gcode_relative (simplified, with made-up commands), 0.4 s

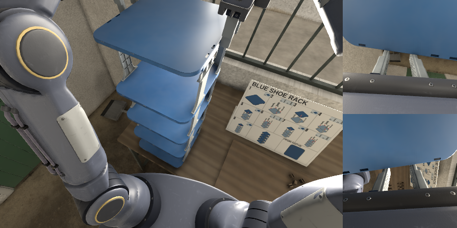R 402 -33 627, 16 0 -99, 94 -29 15, 39. L 481 231 628, 14 -7 -99, -95 28 -15, 39. Base. Camera 41 16 834, 53 12 -84, 22 -98 0

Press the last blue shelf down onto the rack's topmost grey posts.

T1 G91 G1 X0.1 Y-0.6 Z-14.4 A0.0 B0.1 C-0.4 S38.4
T2 G91 G1 X0.3 Y-0.3 Z-12.9 A0.4 B0.5 C-0.2 S38.8
